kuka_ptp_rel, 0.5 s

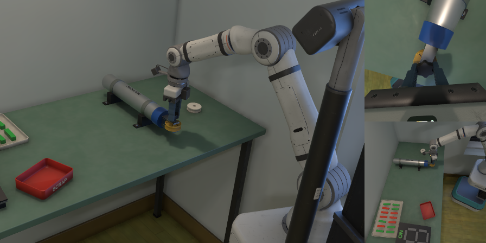R joints -27 32 87 0 61 -20, 581 265 100, 0 0 -100, 74 -68 0, 32. Torso joints 379. Camera -828 774 900, 82 -32 -48, -31 -95 10

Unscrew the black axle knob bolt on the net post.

PTP_REL {A1 0.08, A2 -0.13, A3 0.19, A4 0.25, A5 -0.28, A6 -55.50}
GRIP(0.0)
